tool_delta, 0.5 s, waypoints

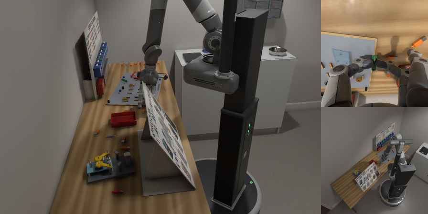R -102 700 1330, -15 99 -2, -3 -3 -100, 5, tips 0 -16 159, 30 97 176, 0 13 160, -30 96 176. Base. Camera 1611, -2 50 87, 100 4 0

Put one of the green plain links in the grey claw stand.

R448574485501506504495t500508496i500500500m500488494r500500500
